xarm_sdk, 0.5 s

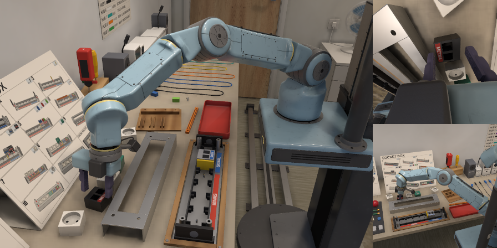R 577 502 895, 4 17 -98, 97 -24 0, 54. Base. Camera 332 1052 1405, 10 -86 -50, -99 -12 1
arm.set_servo_cartesian([577.3, 501.5, 894.7, -179.8, -10.1, 76.4])
arm.set_gripper_position(636)
base.move(0.0, 0.0, 0.0)

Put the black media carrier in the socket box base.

arm.set_servo_cartesian([579.7, 501.1, 878.8, -179.8, -10.1, 76.3])
base.move(0.0, -0.2, 0.0)
